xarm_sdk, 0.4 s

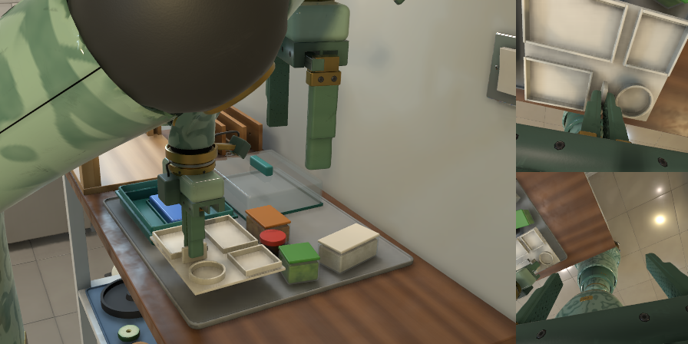R 441 -140 322, 0 0 -100, 0 -100 0, 110. L 381 118 71, -1 -1 -100, 24 -97 1, 5. Base. Camera 265 -656 503, 24 89 -38, 97 -26 1
right.set_servo_cartesian([440.6, -139.9, 322.1, 180.0, 0.1, 0.0])
right.set_gripper_position(850)
left.set_servo_cartesian([381.0, 118.5, 71.5, 179.5, 0.6, 13.7])
left.set_gripper_position(39)
base.move(0.0, 0.0, 0.0)

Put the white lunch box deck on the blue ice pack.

right.set_servo_cartesian([440.3, -139.7, 322.2, 180.0, 0.0, 0.0])
left.set_servo_cartesian([390.4, 188.0, 110.8, 179.6, 0.6, 13.8])
left.set_gripper_position(1)
